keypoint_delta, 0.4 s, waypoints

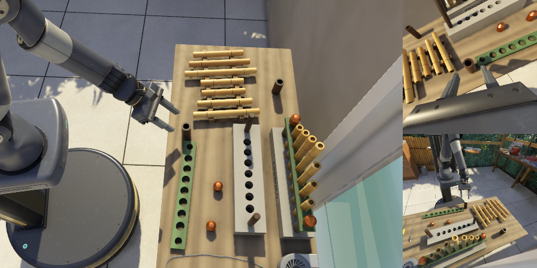R -65 819 457, 69 71 -16, -23 0 -97, 52. Base. Camera 903, 3 89 45, 100 -3 0

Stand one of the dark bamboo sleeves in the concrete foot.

R536536492497501493501500508 B500500500
